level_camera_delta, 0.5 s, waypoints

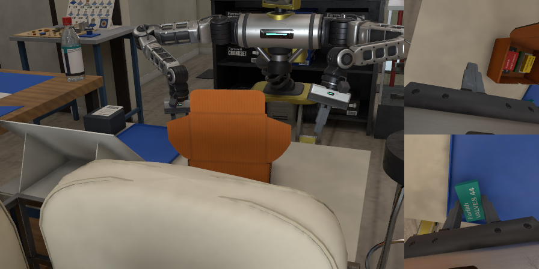R -100 603 1500, 0 100 0, -100 0 -3, 38. L 316 489 1188, -30 93 -21, -94 -26 20, 0. Base. Camera 640, -2 38 92, 100 4 0

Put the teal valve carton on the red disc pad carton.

R497445391500509500490 L500500500 B500500500
